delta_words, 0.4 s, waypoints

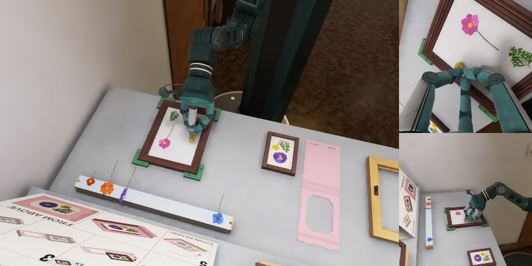R -13 678 457, -9 92 -39, 20 40 89, 4, tips 0 -13 153, 7 4 152, -7 4 152. Base. Camera 714, 0 84 55, 100 0 0

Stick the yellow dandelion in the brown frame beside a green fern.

R down 11 close 4t500500500i497498498m503498498 B500500500
